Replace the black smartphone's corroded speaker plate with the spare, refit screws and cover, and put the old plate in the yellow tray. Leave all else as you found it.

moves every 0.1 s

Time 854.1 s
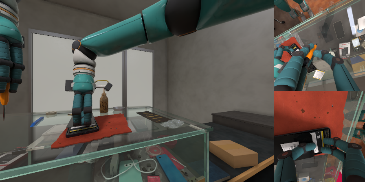C500 R462524311509598483546481414014t500483630i512517632m488511628e528454300 L422494301507600498401507512000t500493636i512477656m488486655e396446232 E478500

R500494500503501502500
R500492500506501504500t500501500i500499499m500502501
R501491499508500505500m500503502
R501493498508500504500i500499499m500503502
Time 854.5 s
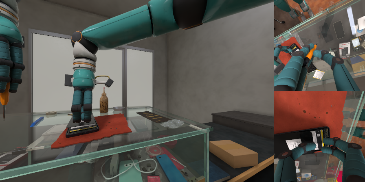C500 R462521311503600492547492412014t500483630i512516631m488513630e532449300 L422494301507600498401507512000t500493636i512477656m488486655e396446232 E478500

R501495499m500503501
R500498500501500501500
hold
hold
hold
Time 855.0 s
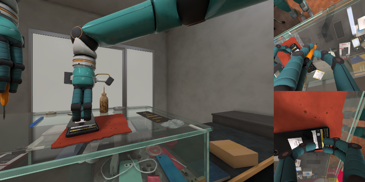C500 R462520311501600495547495412015t500483630i512516631m488515630e534447300 L422494301507600498401507512000t500492636i512477656m488486655e396446232 E478500

R500498500500502500500t500492500i500508500m500509501
R500496500500506500500t500484500i500516499m500517500
R500496500500511500500t500481505i500519505m500519506
R501498500500515500500e500493497
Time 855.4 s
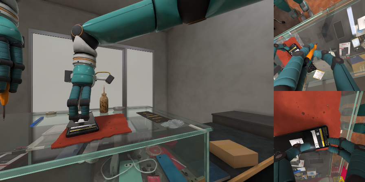C500 R462519311501600495536495407048t500467633i512532634m488532634e534447300 L422494301507600498401507512000t500493636i512477656m488486655e396446232 E478500

R501500500501518500500m500507504
R501500499501518500500
R501501499500518499500
R500499499500518499500
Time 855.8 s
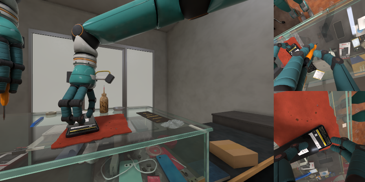C500 R462519311500600496509496400056t500463635i512536636m488536636e535444299 L422494301507600498401507512000t500493636i512477656m488486655e396446232 E478500

R500499499500518500500
R501500499500518500500e501494498
R501501500500517500500
R500501500500517500500
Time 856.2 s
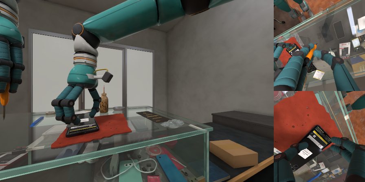C500 R462519311499600496482496402056t500463635i512536636m488536636e535442298 L422494301507600498401507512000t500492636i512477656m488486655e396446232 E478500

R500499500501518500500
R501500499501518500500e499493496
R501500499500517500500
R500500499500517500500
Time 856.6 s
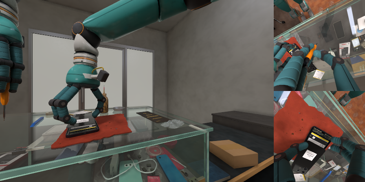C500 R463519311499600498456497410056t500463635i512536636m488536636e535440297 L422494301507600498401507512000t500492636i512477656m488486655e396446232 E478500

R500501499500518500500
R500500499500517499500e498494496
R501500500500517499500
R500500499500517500500
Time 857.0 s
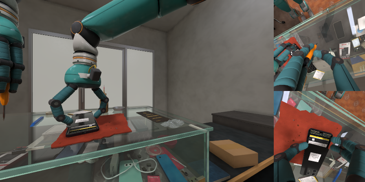C500 R463519310499600499434498425056t500463635i512536636m488536636e534438296 L422494301507600498401507512000t500493636i512477656m488486655e396446232 E478500

R500501499500513500500
R501503500500508500500
R500505500500504500500
R500506501
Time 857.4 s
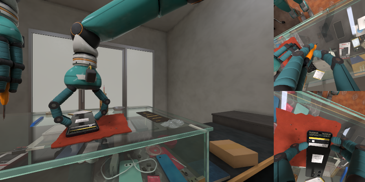C500 R463520310499600499426498433056t500463635i512536636m488536636e534437295 L422494301507600498401507512000t500493636i512477656m488486655e396446232 E478500

hold
hold
R500500499
hold
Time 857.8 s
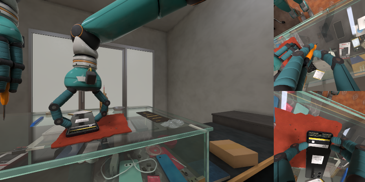C500 R463521310499600499426498432056t500463635i512536636m488536636e534438296 L422494301507600498401507512000t500492636i512477656m488486655e396446232 E478500

R500500500
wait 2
R500501500
R500503500e499498498
R501504500
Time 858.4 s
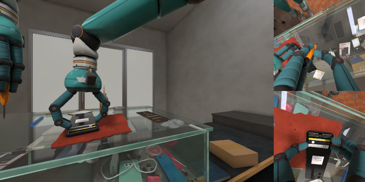C500 R463522310499600499426498432056t500463635i512536636m488536636e533438295 L422494301507600498401507512000t500493636i512477656m488486655e396446232 E478500

R501503500
R501504500
R500504500
R500503500
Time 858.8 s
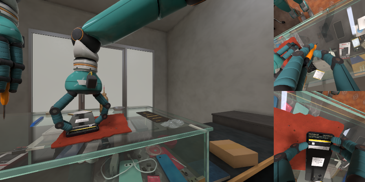C500 R463523310499600499426498432056t500463635i512536636m488536636e533438296 L422494301507600498401507512000t500493636i512477656m488486655e396446232 E478500

R500502500
R500502500
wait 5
Rt500499500
R499501499
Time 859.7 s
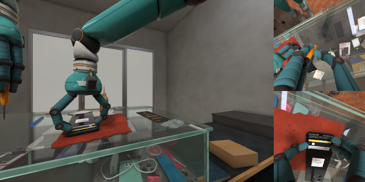C500 R463524310499600499426499432055t500463634i512536636m488536636e533439296 L422494301507600498401507512000t500492636i512477656m488486655e396446232 E478500

hold
R500501500t500499500
hold
hold
Rt500505496i500495495m500495495
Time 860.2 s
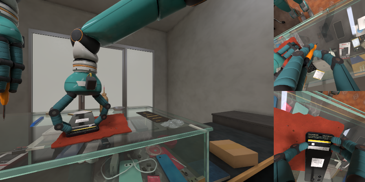C500 R463524310499600499426499432055t500464634i512536636m488536636e533439296 L422494301507600498401507512000t500493636i512477656m488486655e396446232 E478500

hold
Ri500496496
Ri500497498m500497498
Rm500498499
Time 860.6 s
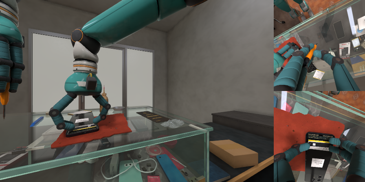C500 R463524310499600499426498432045t500468630i512530631m488530631e533439296 L422494301507600498401507512000t500493636i512477656m488486655e396446232 E478500

Rt500501500
Rt500499502i500499500m500498500
Rt500503499i500497499m500497499
Rt500501499i500500501m500501500
Rt500501499i500501500m500501500
hold
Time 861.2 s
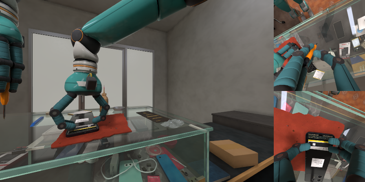C500 R463524310499600499426498432042t500470629i512529631m488529630e533439296 L422494301507600498401507512000t500492636i512477656m488486655e396446232 E478500

hold
hold
hold
R500497500500499500500t500509500i500492500m500492500
R500493500500496500500t500512500i500488500m500488500
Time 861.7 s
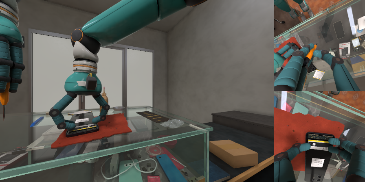C500 R463524310499600499427498432039t500472630i512528630m488527630e533439296 L422494301507600498401507512000t500493636i512477656m488486655e396446232 E478500

R499494500500490500500t500511500i500488500m500488500
R500498500500484500500t500507500i500495500m500495500
R500500501500482500500t500504500i500495500m500495500
R499500501500482500500t500496499i500498499m500498499e500503501
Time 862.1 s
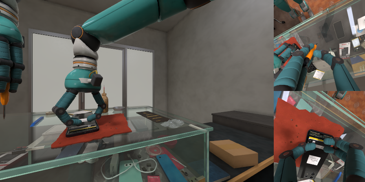C500 R463522310499600498442498418016t500483630i512517630m488517631e534440297 L422494301507600498401507512000t500493636i512477656m488486655e396446232 E478500

R500500501499481500500t500503496i500491497m500491497
R500500500499481500500t500500499i500499500m500499500
R500501500500481500500t500508497i500495498m500495498
R499500501500482500500t500501502i500502502m500503502
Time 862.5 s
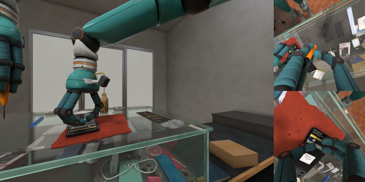C500 R463522310500600497468497405010t500484628i512512629m488512629e534442298 L422494301507600498401507512000t500492636i512477656m488486655e396446232 E478500

R499500500499482500500t500502500i500498500m500499500e499503501
R499500500499481500500t500498502i500503501m500503501
R499500500500481500500i500502501m500502501
R500500501500481500500
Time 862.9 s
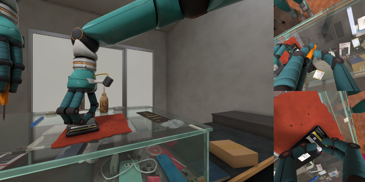C500 R462522310501600496496496400011t500485629i512513630m488513630e534444299 L422494301507600498401507512000t500493636i512477656m488486655e396446232 E478500

R500500501500481500500
R499500500500482500500
R499500500500482500500e498502500
R499500500499481500500
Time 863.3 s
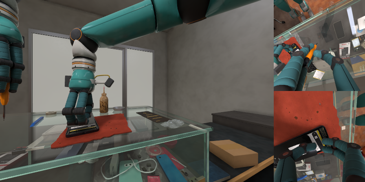C500 R462522311502600496524495403012t500485629i512514631m488514631e534446300 L422494301507600498401507512000t500493636i512477656m488486655e396446232 E478500

R499500500499481500500
R500501500499482500500
R500500501500483500500
R500501501500485500500e498501499
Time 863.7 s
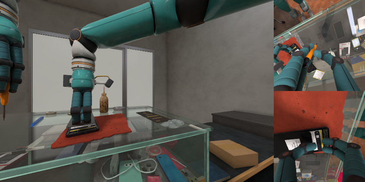C500 R462522311503600495550494413012t500485629i512514631m488514631e533449300 L422494301507600498401507512000t500492636i512477656m488486655e396446232 E478500

R499504500500491500500
R499505500
hold
hold
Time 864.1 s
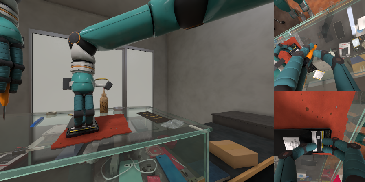C500 R462524311503600495557494418012t500485629i512514631m488514631e533450300 L422494301507600498401507512000t500492636i512477656m488486655e396446232 E478500

hold
hold
hold
hold
R500501500
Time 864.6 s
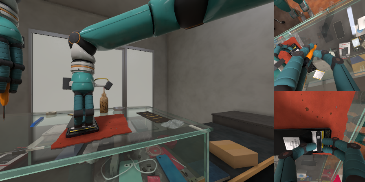C500 R462524311503600495556494418012t500485629i512514631m488514631e533449300 L422494301507600498401507512000t500493636i512477656m488486655e396446231 E478500

R500502500
R499503500500501500500
R499503500
R500503500
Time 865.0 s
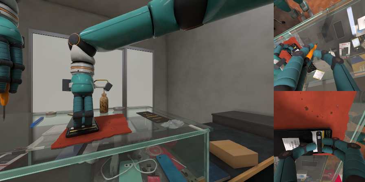C500 R461525311503600495556494417012t500485629i512514631m488514631e532450300 L422494301507600498401507512000t500493636i512477656m488486655e396446232 E478500

R500503500
R500503500
hold
R500502500
hold
Rt500499501
Rt500499502
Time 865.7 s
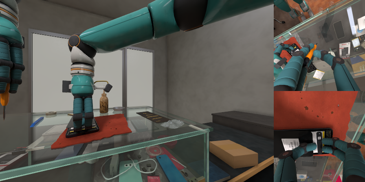C500 R461526311503600495556494417011t500485628i512514631m488514631e532451300 L422494301507600498401507512000t500492636i512477656m488486655e396446232 E478500

hold
hold
Rt500504501i500495500m500495500
hold
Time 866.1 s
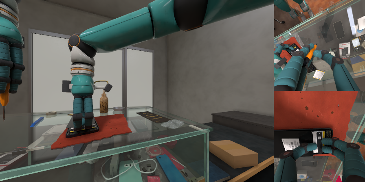C500 R461526311503600495556494417007t500487629i512512631m488512631e532450300 L422494301507600498401507512000t500493636i512477656m488486655e396446232 E478500

Rt500504501i500495500m500495500
Rt500503501i500495500m500495500
Rt500503500i500495500m500495500
Rt500503500i500496500m500496500
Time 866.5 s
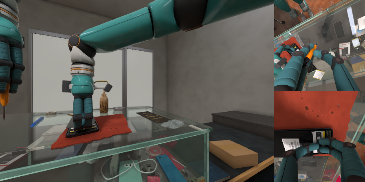C500 R461526311503600495556494417000t500491629i512506630m488506631e532450300 L422494301507600498401507512000t500493636i512477656m488486655e396446232 E478500

Rt500504500
Rt500500499
Rt500501499i500498499m500498499
hold
Rm500498499
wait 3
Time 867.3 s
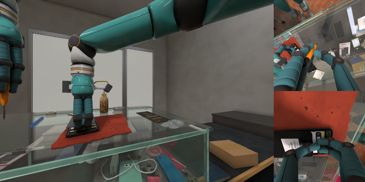C500 R461526311503600495556494417000t500493628i512504630m488503630e532451301 L422494301507600498401507512000t500493636i512477656m488486655e396446232 E478500

hold
R500501500
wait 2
R500498500
R500496500
R500496500
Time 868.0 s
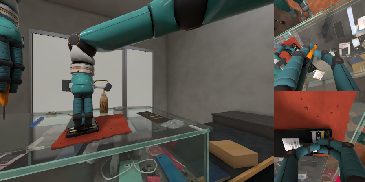C500 R461525311503600495556494417000t500493628i512504630m488503630e532450300 L422494301507600498401507512000t500493636i512477656m488486655e396446231 E478500

hold
hold
hold
R501499499t500499500i500501500m500501500
R501499498t500493502i500508501m500508501
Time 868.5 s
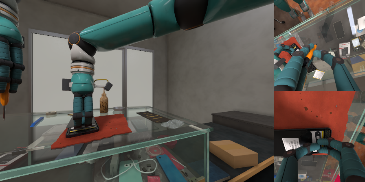C500 R462524310503600495556494417000t500492628i512504630m488504630e533450300 L422494301507600498401507512000t500492636i512477656m488486655e396446231 E478500

R501498497t500486502i500516501m500516501
R502498497501500501500t500484502i500517500m500518500
R502498497i500512500m500513500
Rt500495500
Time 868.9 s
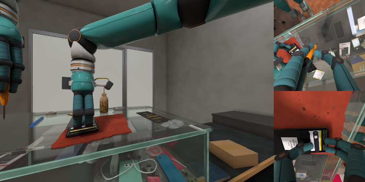C500 R462524309502600496556495417028t500476631i512521630m488522630e534449301 L422494301507600498401507512000t500493636i512477656m488486655e396446231 E478500

R500501498
Rt500500499
R500502500
hold
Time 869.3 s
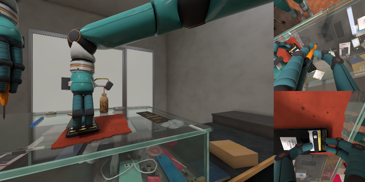C500 R462524309502600496556495417029t500476630i512523630m488523631e534449301 L422494301507600498401507512000t500493636i512477656m488486655e396446231 E478500

hold
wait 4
R500501500
R501502500
R501503499
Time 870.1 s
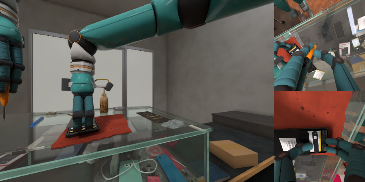C500 R463525309502600496556495417029t500476630i512523630m488523631e534449301 L422494301507600498401507512000t500492636i512477656m488486655e396446231 E478500

hold
R500502500
R500502500
R500503500
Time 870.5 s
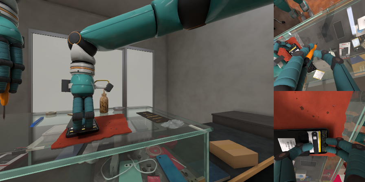C500 R463525309502600496556496417029t500476629i512523630m488523631e534449301 L422494301507600498401507512000t500493636i512477656m488486655e396446232 E478500

R500503500
hold
Rt500499501
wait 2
R500502499500500500500t500504501i500495500m500495500
R500503499501500500500
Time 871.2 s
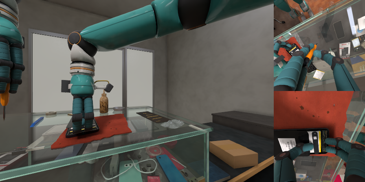C500 R462526309502600497556496417025t500479629i512520630m488521631e534449301 L422494301507600498401507512000t500492636i512477656m488486655e396446232 E478500

R501503500501500500500i500495500m500495500
R501502500t500502501i500495500m500495500
R501502500500500500500t500502501i500495500m500495500
Rt500502501i500495500m500495500
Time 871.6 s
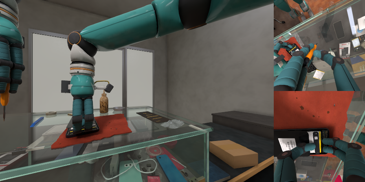C500 R462526309501600498556498417015t500482628i512514630m488515631e535449301 L422494301507600498401507512000t500492636i512477656m488486655e396446232 E478500

Rt500502501i500495500m500495500
Rt500503501i500495500m500495500
Rt500503501i500495500m500495500
Rt500503501i500498500m500495500
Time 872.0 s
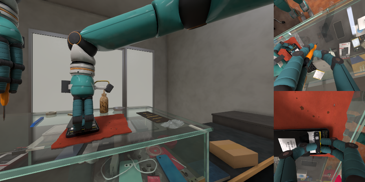C500 R462526309501600498556497417007t500486628i512510631m488510631e535449301 L422494301507600498401507512000t500493636i512477656m488486655e396446232 E478500

Rt500503501i500500499m500495500
R500502500t500503501m500500499
Rt500504501i500501500
Rt500504501
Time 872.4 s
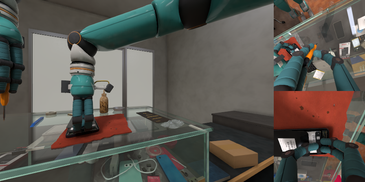C500 R462526309501600498556498417003t500490628i512511631m488510631e535449301 L422494301507600498401507512000t500493636i512477656m488486655e396446232 E478500

Rt500503501
Rt500493501i500504500m500505500
R501501499t500489501i500505500m500507500
R501499499t500488502
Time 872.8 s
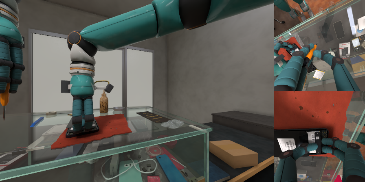C500 R463526309501600498556497417012t500485628i512514631m488515631e535449301 L422494301507600498401507512000t500492636i512477656m488486655e396446232 E478500

R500497500t500491502m500503500
R500496500t500494502
Rt500499501m500499500
Rt500503500
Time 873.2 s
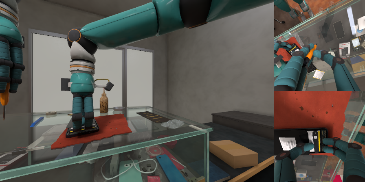C500 R463525308501600498556497417020t500479630i512516631m488516631e535448301 L422494301507600498401507512000t500492636i512477656m488486655e396446231 E478500

Rt500504499
Rt500503499
hold
Rt500501500
hold
R500500501499501499500
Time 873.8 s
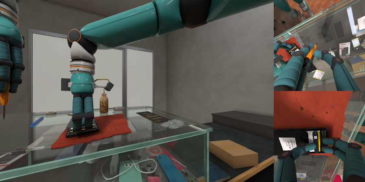C500 R463525309502600498555497417016t500483630i512516631m488516631e535448301 L422494301507600498401507512000t500493636i512477656m488486655e396446231 E478500

R500500501497502498500e495500499
R500501501
R500502501
R500501500
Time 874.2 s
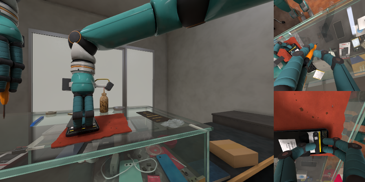C500 R463524309503600495554494416016t500483630i512516631m488516631e534448301 L422493301507600498401507512000t500492636i512477656m488486655e396445232 E478500

R500503499
R500504499
R500503500
hold
hold
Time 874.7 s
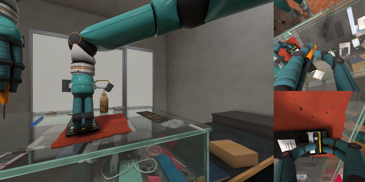C500 R463525309503600495554494416015t500483629i512516631m488516631e534449301 L422494301507600498401507512000t500492636i512477656m488486655e396446232 E478500

hold
hold
hold
R500502500
R500502501t500499502
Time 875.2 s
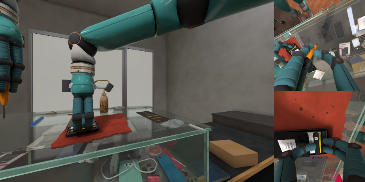C500 R463525309503600495554494416015t500484629i512516631m488516631e534449301 L422494301507600498401507512000t500493636i512477656m488486655e396446232 E478500

R500502502
hold
R501502502
R501502503t500497503
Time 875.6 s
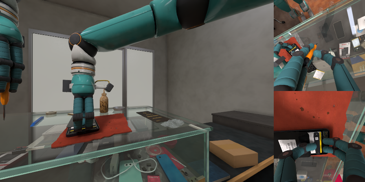C500 R463525310503600495554494416014t500485629i512516631m488516631e534449301 L422494301507600498401507512000t500492636i512477656m488486655e396446232 E478500

hold
Rt500496503
hold
hold
Rt500496503
Rt500495503
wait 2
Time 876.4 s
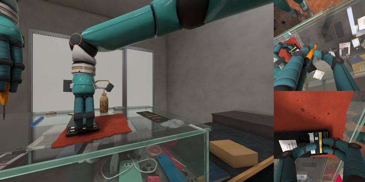C500 R463525310503600495554494416015t500484629i512516631m488516631e534449301 L422494301507600498401507512000t500493636i512477656m488486655e396446232 E478500

R501502500
R501502499t500495504
R501502499
R502503499
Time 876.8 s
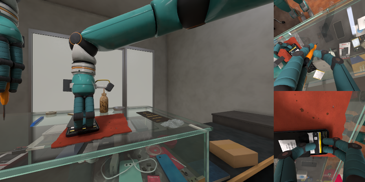C500 R463525309503600495554495416016t500482630i512516631m488516631e534449301 L422494301507600498401507512000t500493636i512477656m488486655e396446232 E478500

R502503498
R502503498
R503503498
R503504498t500498502
